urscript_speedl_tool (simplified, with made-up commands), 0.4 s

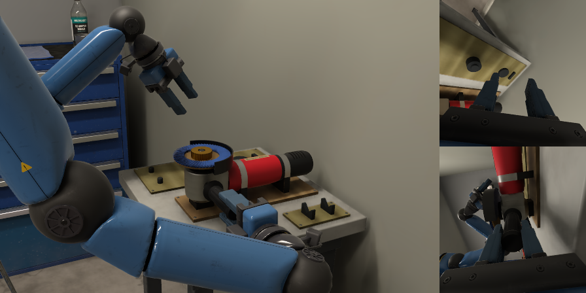R 23 393 719, -44 0 90, 5 100 2, 31. L -77 300 1059, 52 82 24, 44 -50 75, 46. Base. Camera 449, 1 36 93, 100 -2 0

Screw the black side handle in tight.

right: speedl(in_tool([-0.001, 0.000, -0.002, 0.00, 0.00, 0.36]), a=5)
right: rq_move(131)
left: speedl(in_tool([0.000, 0.000, 0.000, 0.00, 0.00, 0.00]), a=5)
left: rq_move(130)
set_base([0.000, 0.000, 0.000])
